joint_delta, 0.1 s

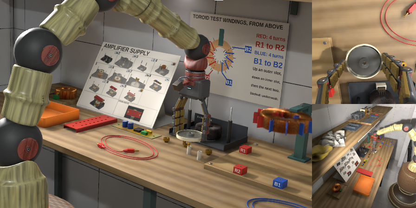R joints 8 16 23 80 0 60 -7, 648 -87 79, 1 0 -100, 3 100 0, 90. Torso joints 31. Base. Camera -682 -997 585, 76 60 -25, 63 -77 6

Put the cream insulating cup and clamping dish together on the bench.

R521441531576499457480494 B500500500
